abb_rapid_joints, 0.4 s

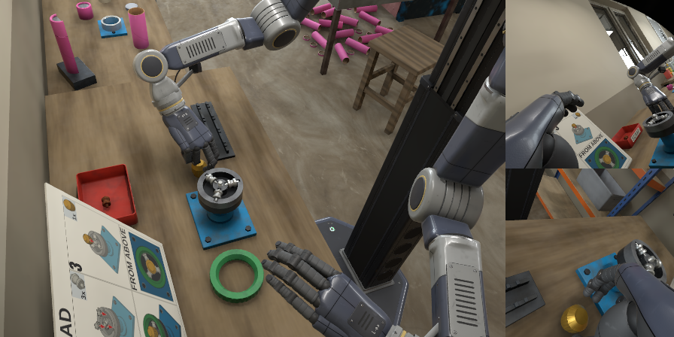R joints 24 34 -41 54 56 -96 -113, 441 -141 53, 0 0 -100, -51 86 0, 50, tips 15 15 125, 24 79 125, 6 80 125, -10 40 66, -21 39 60. L joints 41 12 17 75 80 -115 -87, 387 281 206, 32 -69 -65, -44 51 -74, 96, tips 15 26 114, 21 -121 115, 4 -121 116, -13 -121 112, -29 -118 92. Torso joints 728. Base. Camera 578 496 761, -26 -61 -75, -94 33 6
T_ROB_R: MoveAbsJ [23.7,33.6,-40.9,53.7,55.5,-95.6,-113.3], vmax, fine, tool0;
T_ROB_R: g_MoveTo 49.9;
T_ROB_R: Set_thumb [15.0,14.6,124.5];
T_ROB_R: Set_index [23.8,79.3,125.5];
T_ROB_R: Set_middle [6.0,79.7,125.3];
T_ROB_R: Set_ring [-9.8,40.1,66.1];
T_ROB_R: Set_little [-21.5,39.1,59.7];
T_ROB_L: MoveAbsJ [40.6,12.4,16.6,75.1,80.3,-115.1,-87.4], vmax, fine, tool0;
T_ROB_L: g_MoveTo 96.0;
T_ROB_L: Set_thumb [14.9,26.1,114.5];
T_ROB_L: Set_index [21.1,-120.8,115.0];
T_ROB_L: Set_middle [4.1,-121.1,116.2];
T_ROB_L: Set_ring [-12.8,-121.2,112.3];
T_ROB_L: Set_little [-28.6,-117.5,91.8];
Set_torso [728.1];
Set_base [0.0,0.0,0.0];

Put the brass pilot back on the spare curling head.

T_ROB_R: MoveAbsJ [21.9,33.7,-40.7,47.7,55.6,-91.3,-117.0], vmax, fine, tool0;
T_ROB_R: g_MoveTo 49.5;
T_ROB_R: Set_thumb [14.9,14.8,124.5];
T_ROB_R: Set_index [23.8,79.0,125.5];
T_ROB_R: Set_middle [6.0,79.5,125.3];
T_ROB_R: Set_ring [-10.2,40.2,66.4];
T_ROB_R: Set_little [-21.3,39.1,59.7];
T_ROB_L: Set_thumb [15.1,27.0,113.9];
T_ROB_L: Set_index [21.6,-121.1,114.6];
T_ROB_L: Set_middle [4.1,-121.2,116.2];
T_ROB_L: Set_ring [-12.8,-121.3,112.3];
T_ROB_L: Set_little [-28.6,-118.0,92.2];
Set_base [0.1,0.0,0.0];
